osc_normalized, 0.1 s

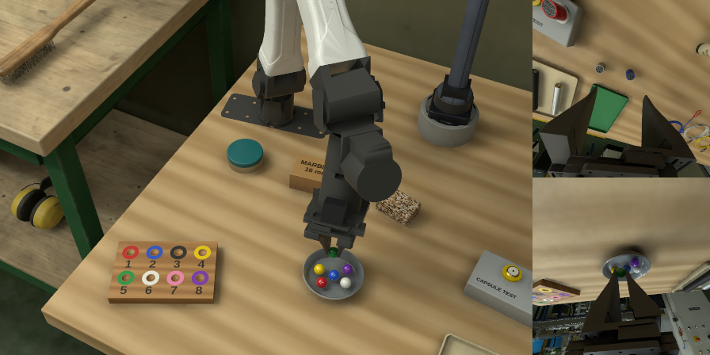R 347 -120 40, 42 0 -91, 1 100 1, 15. L 398 293 110, -1 0 -100, -9 100 0, 75. Camera 897 -35 804, -63 -22 -74, -31 95 -1

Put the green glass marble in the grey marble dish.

[0.007, 0.004, -0.014, 0.002, -0.004, 0.000, 0.68, 0.000, 0.000, 0.000, 0.000, 0.000, 0.000, -1.00]
